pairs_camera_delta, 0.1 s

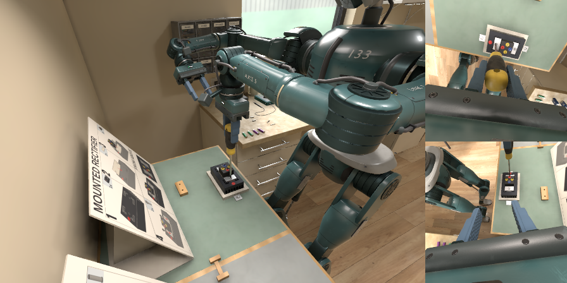R -38 -173 767, 48 87 -13, -79 37 -49, 54. L 54 -18 611, 4 84 54, -41 -48 78, 32. Base. Camera 528, -5 -84 -54

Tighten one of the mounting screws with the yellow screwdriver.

R: position x=+0 y=+0 z=+0 rotation rx=+0.0 ry=-0.1 rz=-0.1 | L: position x=+0 y=+2 z=+0 rotation rx=+1.3 ry=+22.3 rz=+14.2 grip=-32 | base forward=+0 left=+0 turn_left=+0.0
